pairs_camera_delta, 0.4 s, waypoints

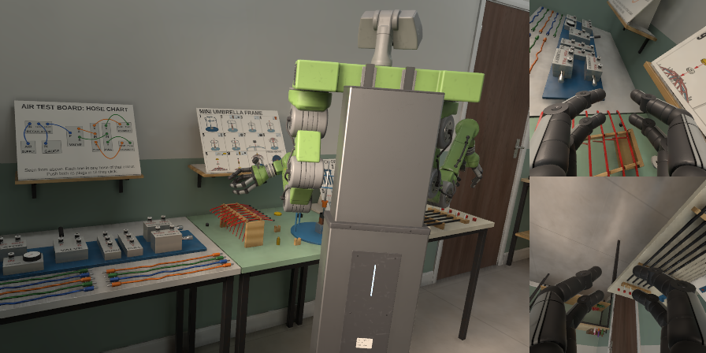R 835 22 1708, 25 81 54, -85 -9 53, 39, tips 18 -28 147, 18 27 146, -18 27 146, -18 -27 146. L -131 32 1717, -94 34 1, -20 -58 79, 31, tips 19 24 147, 18 -24 146, -18 -24 146, -18 24 146. Base. Camera 639, 7 -97 -22

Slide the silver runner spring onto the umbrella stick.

R: position x=+0 y=+0 z=+0 thumb thumb_x=+0 thumb_y=+0 thumb_z=+0 index index_x=+0 index_y=+1 index_z=+1 middle middle_x=+0 middle_y=+1 middle_z=+1 ring ring_x=+0 ring_y=-1 ring_z=+1 | L: position x=-23 y=+30 z=+7 rotation rx=-17.1 ry=+4.8 rz=+15.1 grip=+1 thumb thumb_x=+0 thumb_y=+0 thumb_z=+0 index index_x=+0 index_y=+0 index_z=+0 middle middle_x=+0 middle_y=+0 middle_z=+0 ring ring_x=+0 ring_y=+1 ring_z=+1 | base forward=+0 left=+0 turn_left=+0.0
